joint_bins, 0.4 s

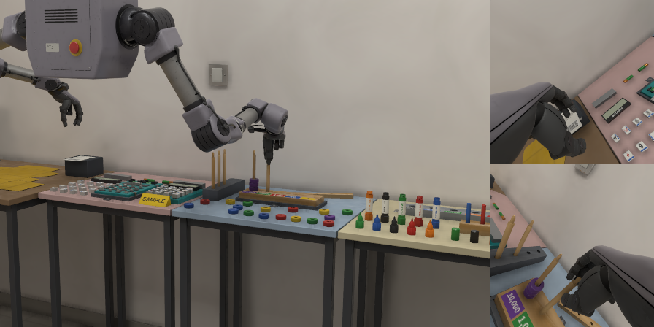R joints 9 25 95 49 -58 -29, 558 -346 152, 22 11 -97, 86 45 24, 24, tips 15 28 124, 22 68 126, 5 66 125, -12 42 60, -27 39 54. L joints -25 76 120 40 -45 43, 439 462 243, 0 0 -100, -100 0 0, 48, tips 15 -15 124, 23 -78 125, 5 -78 125, -11 -40 66, -27 -38 59. Torso joints 531. Base. Camera -1507 -1339 526, 87 46 -17, 47 -88 1

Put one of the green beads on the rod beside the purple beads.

131 137 148 128 114 147 80 128 128 128 128 128 128 128 128 128 128 127 131 128 127 131 127 129 128 128 129 129 127 128 128 128 128 128 128 128 128 128 128 128 128 128 128 128 128 128 128 128
